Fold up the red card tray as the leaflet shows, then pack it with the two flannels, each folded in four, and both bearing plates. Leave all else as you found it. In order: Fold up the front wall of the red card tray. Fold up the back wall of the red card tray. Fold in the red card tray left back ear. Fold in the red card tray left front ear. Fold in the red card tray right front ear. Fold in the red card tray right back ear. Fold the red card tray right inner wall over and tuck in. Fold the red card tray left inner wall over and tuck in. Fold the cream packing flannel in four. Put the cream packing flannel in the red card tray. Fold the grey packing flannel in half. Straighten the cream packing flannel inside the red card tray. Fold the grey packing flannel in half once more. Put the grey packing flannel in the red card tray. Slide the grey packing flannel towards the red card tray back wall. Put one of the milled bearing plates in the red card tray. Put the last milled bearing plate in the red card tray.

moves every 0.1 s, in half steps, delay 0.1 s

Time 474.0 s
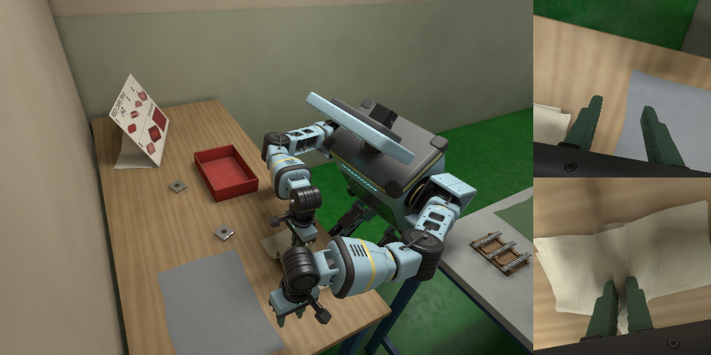C539 R537696411500600500456500590011e521652485 L527693350500600500410499456043e602647368

R500446500502500501500
R500446500 L500500500
R500444500
R500442500
R496440502
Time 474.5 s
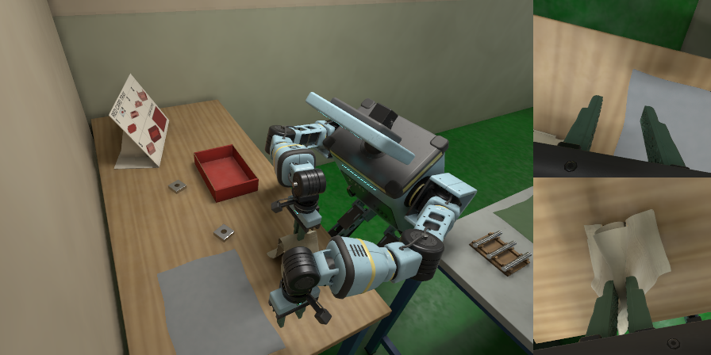C539 R537680411500600500456500590011e524644484 L527693350500600500410500456043e602647368

R494440506
R492440509e512466503
R488444511e510466507
R486452515e505472511
R485462516
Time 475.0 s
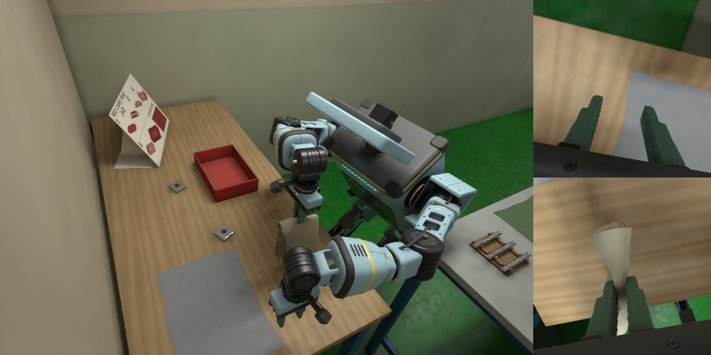C539 R534666413500600500456500590011e527637485 L527693350499600500410499456043e602647368

R482470520
R479474525
R477476528
R477478531
R476484532e485484531
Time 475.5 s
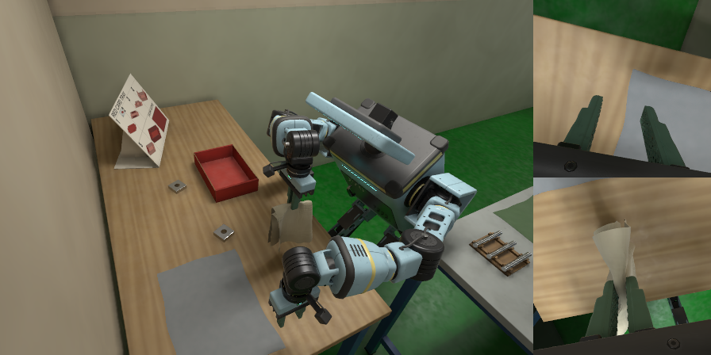C539 R528658421500600500456500590011e524632491 L527693350499600500410499456043e602647368

R476488532e486478536
R476490530e486484532
R477492528e486492529
R481496526
R484496521
